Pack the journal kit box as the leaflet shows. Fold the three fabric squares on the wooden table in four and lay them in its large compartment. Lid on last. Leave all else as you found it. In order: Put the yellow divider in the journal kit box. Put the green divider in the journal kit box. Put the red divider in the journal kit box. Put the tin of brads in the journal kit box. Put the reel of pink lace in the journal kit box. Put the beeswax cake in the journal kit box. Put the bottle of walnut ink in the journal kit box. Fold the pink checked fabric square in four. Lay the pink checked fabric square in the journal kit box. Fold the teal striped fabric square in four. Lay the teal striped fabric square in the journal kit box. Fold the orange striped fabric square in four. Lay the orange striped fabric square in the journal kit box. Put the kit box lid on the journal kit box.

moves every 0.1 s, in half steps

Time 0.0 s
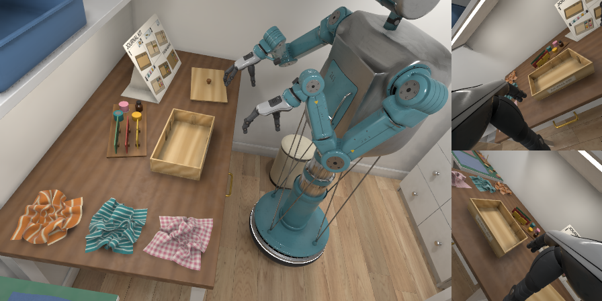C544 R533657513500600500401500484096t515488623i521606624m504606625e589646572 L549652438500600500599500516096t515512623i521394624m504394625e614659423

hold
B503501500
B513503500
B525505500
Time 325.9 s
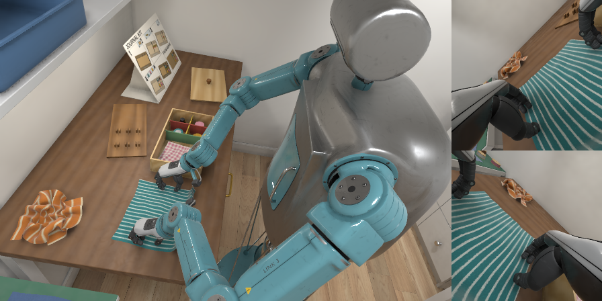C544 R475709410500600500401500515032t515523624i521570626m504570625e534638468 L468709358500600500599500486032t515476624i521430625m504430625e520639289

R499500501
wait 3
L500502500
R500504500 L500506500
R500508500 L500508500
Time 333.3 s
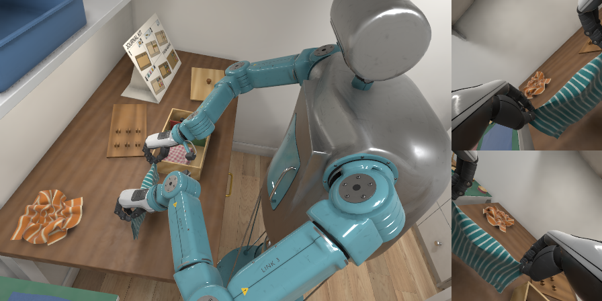C544 R463677411484599502402484509000t513544623i519555625m503553623e528627473 L458677359484599501598516490000t516455623i523444625m504447624e514630286

hold
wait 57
R497502500 L497502500
R494506500 L494506500500500503500
R490510502499500501500 L492512500
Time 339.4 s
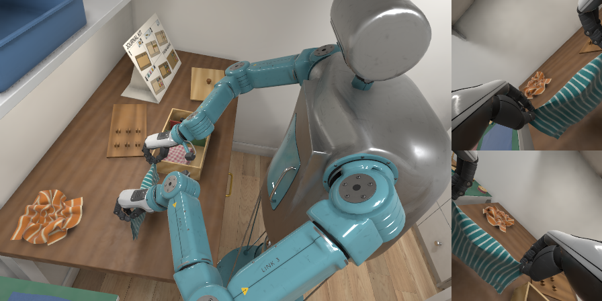C544 R462678411484599502402484509000t513544623i519555625m503553623e528627473 L457678359484599501598516490000t516455623i523443625m504447624e514630286

R490516502 L492516500500498503500
R499524501499498504500 L499524501500498506500
R510530501500500508500e511512502 L510532501500500508500
R523532499501500511500 L523532499502500513500
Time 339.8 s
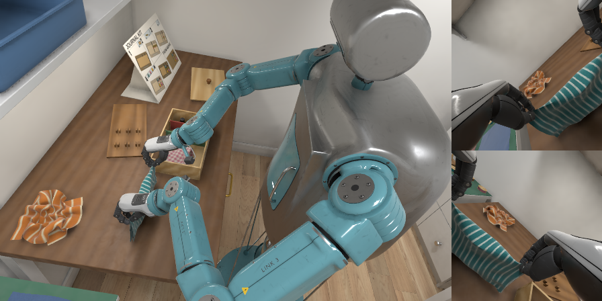C544 R462683411481598502402480509000t513544623i519555625m503553623e529629473 L457683359480598501598520491000t516455623i523443625m504447624e515633287

R530532497501500514500 L530530497502500513500e524518489
R532530497501500514500 L534532495502500513500e524518489
R535530497501500514500 L534530495501500514500
R535530497502500513500 L535530497501500514500
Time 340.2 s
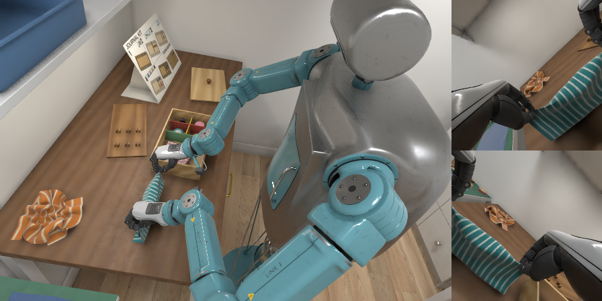C544 R468689411471596502405471509000t513544623i519555625m503553623e534635474 L463689358470595503595530491000t516455623i523443625m504447624e521637285

R535530497502500513500 L535530497502500513500
R535530497501500514500 L534530495502500513500
R535530497501500514500 L534532495501500514500
R534530495501500514500 L534532498501500514500
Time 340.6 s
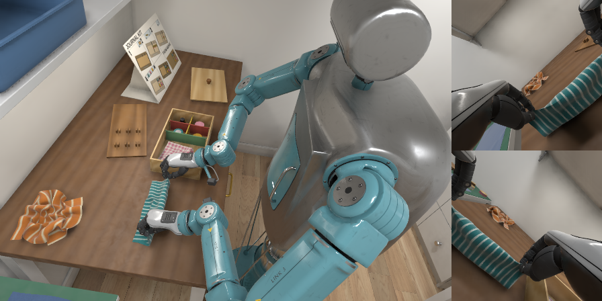C544 R475695410461592503408461509000t513544623i519555625m503553623e540640473 L470695358461592504592539492000t517455623i523443625m504447624e527642284

R534530495501500514500e519520493 L534530498501500514500
R535530497502500513500 L535530497501500514500
R535530497502500513500 L534530495501500514500e521516503
R532530497502500513500 L534528498501500511500
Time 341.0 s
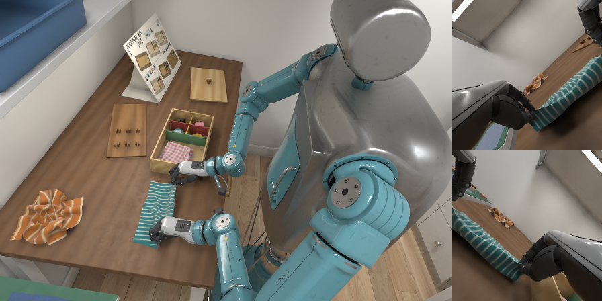C544 R482701409453588504412452508000t513544623i519555625m503553623e545645472 L477702357452587504587549492000t517455623i523443625m504447624e533646284

R531528498501500511500 L531526498501500511500
R528520499500500508500 L527520497500500508500
R524514497500500506500 L524516497500500506500
R515508498500500506500 L517508499502500504500
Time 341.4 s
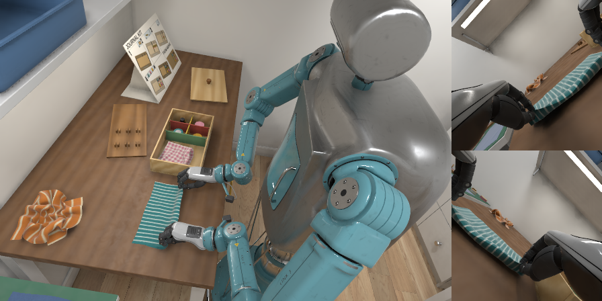C544 R488706409447585505416447508000t513544623i519555625m503553623e549648470 L483706357446584505584554492000t517455622i523443625m504447624e537649285

R510506498 L510506498
L504502498
hold
hold
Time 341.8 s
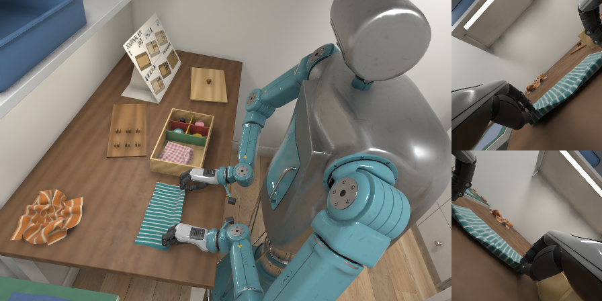C544 R489706409446584505417445508000t513544623i519555625m503553623e550649470 L484706356445584505583555492000t517455622i523443625m504447624e538650285

hold
R501500501t504518492i501486494m501497499 Lt501483492i497515494m501504498
R503500503t503506497i502495497m501502500 L500500500t500495497i498506497m501498500
Rt502492501i502505500m501508502 L503500500499500499500t499510501i498497499m500492501
R503500500t501487502i501508501m500510502 Lt499515502i499494500m500490501
Rt501486502i501509501m500509501 Lt500516502i499493500m500492501
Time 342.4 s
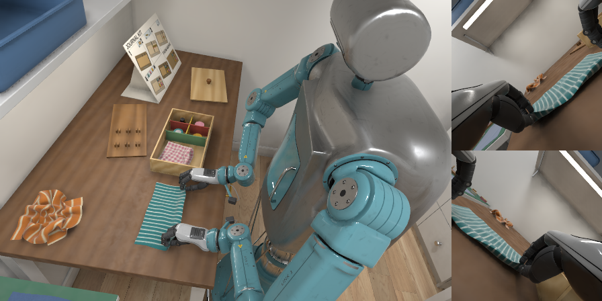C544 R490706409446584505417445508006t515538623i521559625m504560625e550649470 L485706356446584505584554492006t515462623i521441624m504440625e538650285

R500500500501500499500t500492501i500505501m500504501 L500502500t500509501i500495501m500496501
Rm500501500 Lt500503500m500499500
R500500500 Lt500499500
Li500501500
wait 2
